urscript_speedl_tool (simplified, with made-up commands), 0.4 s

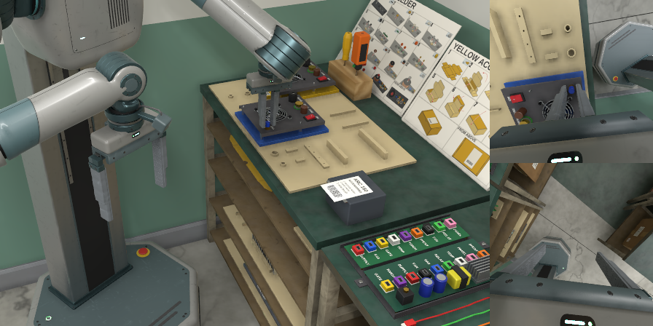R -207 728 939, 0 100 0, -64 0 -77, 128. L 80 955 1609, 0 100 0, -93 0 -37, 24. Base. Camera 1027, 1 57 82, 100 -1 0

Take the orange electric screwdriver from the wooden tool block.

right: speedl(in_tool([0.000, 0.000, 0.000, 0.00, 0.00, 0.00]), a=5)
right: rq_move(0)
left: speedl(in_tool([-0.002, 0.002, -0.012, 0.00, 0.01, 0.00]), a=5)
left: rq_move(198)
set_base([0.000, 0.000, 0.000])
